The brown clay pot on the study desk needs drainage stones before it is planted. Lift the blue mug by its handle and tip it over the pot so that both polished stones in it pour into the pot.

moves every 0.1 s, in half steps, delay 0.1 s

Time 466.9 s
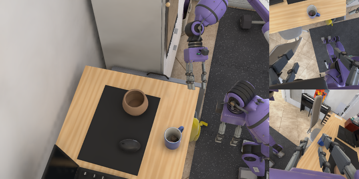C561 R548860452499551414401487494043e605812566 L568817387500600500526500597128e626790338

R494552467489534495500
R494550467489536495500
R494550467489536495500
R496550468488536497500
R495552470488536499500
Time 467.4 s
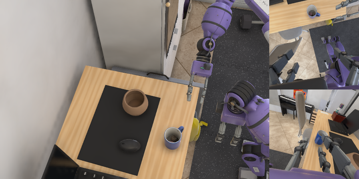C561 R547874443472542414404494528043e601817565 L568817387500600500526500597128e626790338

R493550471487536501500
R493550471487534501500
R492550473489534501500e453560474
R494548474489534503500e447568464
R495542478490530506500e453564459
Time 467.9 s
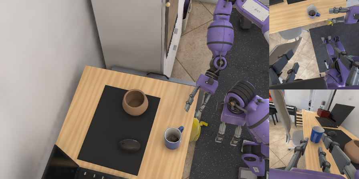C561 R545887436447533422417498556043e592827560 L568818387500600500526500597128e626791338

R496532483493526504500e463564466
R498528485493520504500e471558470
R497524487493516504500
R496518491495512503500
R500510494498508501500
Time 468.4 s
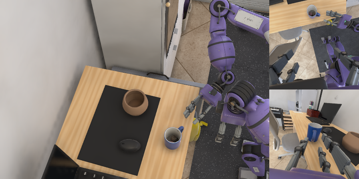C561 R544895432430525433431500572043e582843550 L568817387500600500526500597128e626791338

R501504496
hold
hold
R487504486
R474506473
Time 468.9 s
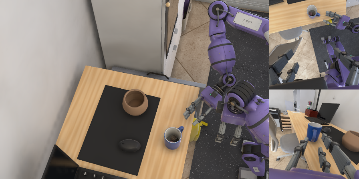C561 R543896431428524435432500574043e581846548 L568817387500600500526500597128e626791338

R464510464500502500500
R460512461
R465512466
R473508475
R485504486
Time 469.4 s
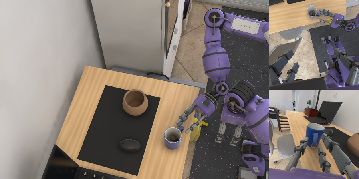C561 R533899421428524435433500574043e575849538 L568817387500600500526500597128e626790338

hold
hold
R502500500500500500460
R500500500500500500460
R500500500500500500460
hold
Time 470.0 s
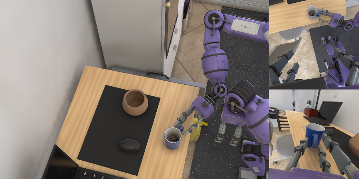C561 R533899420428524435433500574043e575850537 L568817387500600500526500597128e626791338

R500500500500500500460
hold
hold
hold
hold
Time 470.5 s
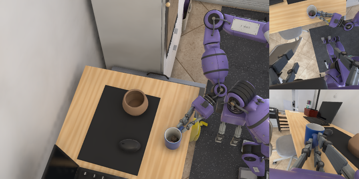C561 R533899420427524435433500575013e575850537 L568817387500600500526500597128e626791338

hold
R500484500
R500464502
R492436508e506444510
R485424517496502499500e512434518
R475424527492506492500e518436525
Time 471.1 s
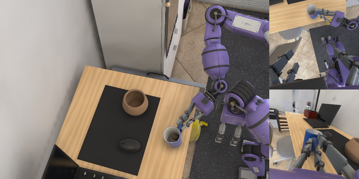C561 R532889421428524435433500574014e576842538 L568817387500600500526500597128e626791338

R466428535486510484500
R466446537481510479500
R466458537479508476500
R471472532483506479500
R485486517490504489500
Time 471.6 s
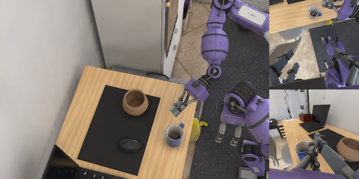C561 R522873431428528437442526577000e583828549 L568817387500600500526500597128e626791338

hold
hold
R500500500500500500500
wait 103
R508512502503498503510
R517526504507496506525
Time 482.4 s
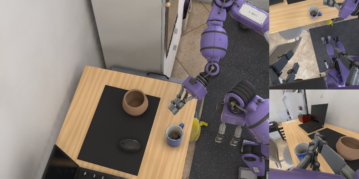C561 R522872432428529437443527577000e583828549 L568817387500600500526500597128e626791338

R530540505510492509500
R538548504513488514540
R545554501516486519534
R551554501518484519516
R557550504514484518500
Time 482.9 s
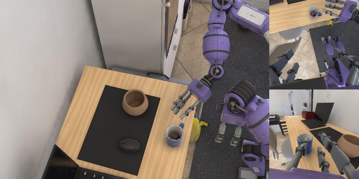C561 R530884433430528434434512574043e584836552 L568817387500600500526500597128e626791338

R554544506509486515500
R542534506502492507500
R525520508
R513512505498498500500
R507508504
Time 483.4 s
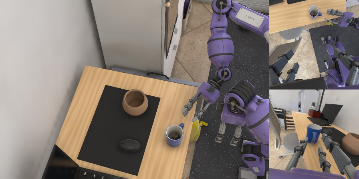C561 R543894435434525429427500568044e587846556 L568817387500600500526500597128e626791338

hold
hold
hold
R489506487
R475512475e478506472
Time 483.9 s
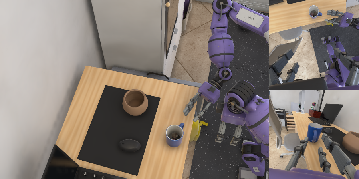C561 R543895435435525428426500567044e586848556 L568817387500600500526500597128e626791338

R467514467500498500500e475508467
R466514463e474512463
R471512468e478512465
R475508475e484510473
R487504486e491506485
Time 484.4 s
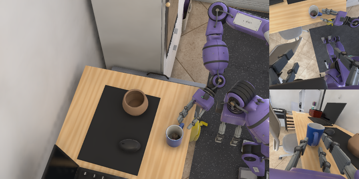C561 R536899426435524428425500567044e581850548 L568817387500600500526500597128e626791338

R497502495e497502495
R500500500500500502500
R500500500500500502460
R500500500500500500460
R500500500500500500460
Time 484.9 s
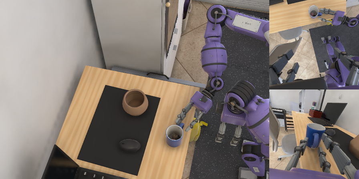C561 R534899425435524428425500567044e580851547 L568817387500600500526500597128e626791338

hold
R500500500500500500465
hold
R500500500
hold
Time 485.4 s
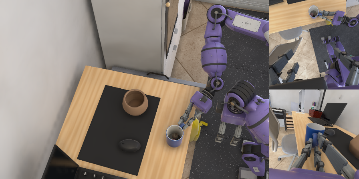C561 R534899425435524428426500567013e580851547 L568817387500600500526500597128e626791338

hold
hold
R500482502
R497460503
R488432507498504500500
R482418514496508499500e506430501
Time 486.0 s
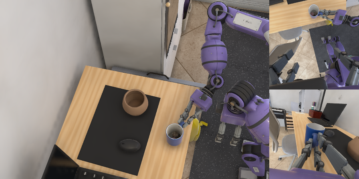C561 R533891426435525429426501568013e580843547 L568817387500600500526500597128e626791338

R474418520491514494500
R467430525484518483500
R464446526479518478500
R464458526476516480500
R464466526476516480500
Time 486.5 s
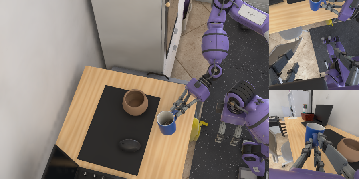C561 R525875431429528435438519576013e583830549 L568817387500600500526500597128e626790338

R463472526476516480500
R463476526474516479500
R462482527474516481500
R464484528473516483500
R466490527474516481500
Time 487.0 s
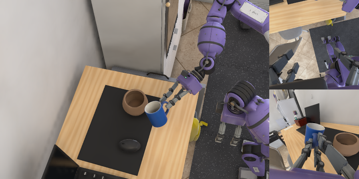C561 R514869438426529440457548576013e586830553 L568817387500600500526500597128e626790338

R469494523473514483500
R475498518477512486500
R480502513482510489500
R488500507487508495500
R495500505492504498500
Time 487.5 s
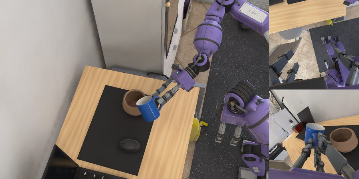C561 R507869444423529443475569568013e587835555 L568817387500600500526500597128e626790338

hold
hold
hold
R500498500494500499500
R499500504489500495500
R496502507482500489500
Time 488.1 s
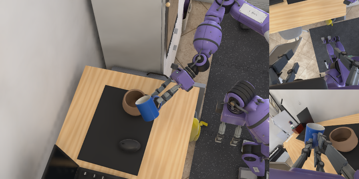C561 R507868444424529442477572566013e587837556 L568817387500600500526500597128e626790338

R493502511477500486500
R491502512473500485500
R490504516471500484500
R489506518471500484500
R489508518471502484500
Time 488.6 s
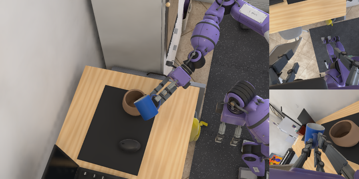C561 R505870447428527436488586549013e589842560 L568817387500600500526500597128e626791338

R490508516471502484500
R488508515471500482500
R490508516471500482500
R490508516471502484500
R492508515471502484500
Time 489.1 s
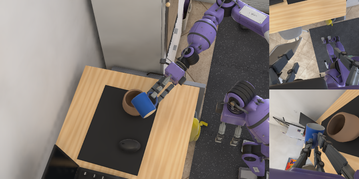C561 R501873452432521430507597522013e593853563 L568817387500600500526500597128e626791338

R493504513471500484500
R493498511471500484500
R493496513471500482500
R493494513470500482500
R490494514469500484500
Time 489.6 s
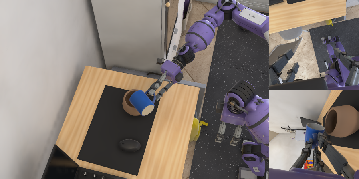C561 R499873456435513425525597495013e595859565 L568817387500600500526500597128e626791338

R490494514471500484500
R490494514471500482500
R492496515473500483500
R493498513476502488500
R496496509482502491500
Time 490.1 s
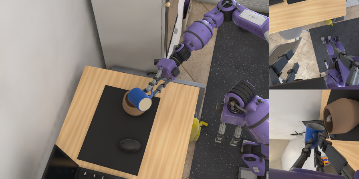C561 R496872459437504423540588472013e596862565 L568817387500600500526500597128e626791338

R496498507485500492500
hold
hold
hold
hold
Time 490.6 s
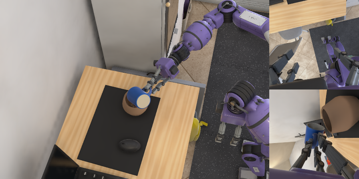C561 R495872461436501423545582464013e597865565 L568817387500600500526500597128e626790338

R503498497503500505500
R503498495510500509500
R507500489517500513500
R509500488523500516500
R510504486527500517500
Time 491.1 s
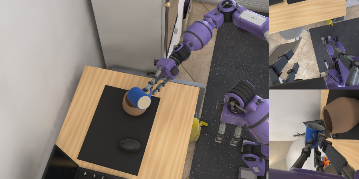C561 R496872459436503423540587471013e596864565 L568817387500600500526500597128e626790338

R510504484528498520500
R510502484529498522500
R510504486530500520500
R508500485528500520500
R510498486528500520500
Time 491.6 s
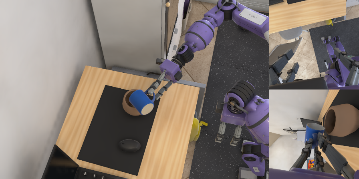C561 R499874455435513426523597498013e595858564 L568817387500600500526500597128e626790338

R510494486528500520500
R510490486530498520500
R510488484530498520500
R510486484528500521500
R510488484528500521500
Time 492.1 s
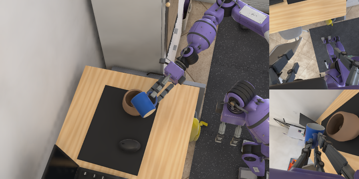C561 R502872451431523431502596529013e592848562 L568817387500600500526500597128e626790338

R513490483530498520500
R513490483530498520500
R513492483528498520500
R515494481528496521500
R518494480528494521500
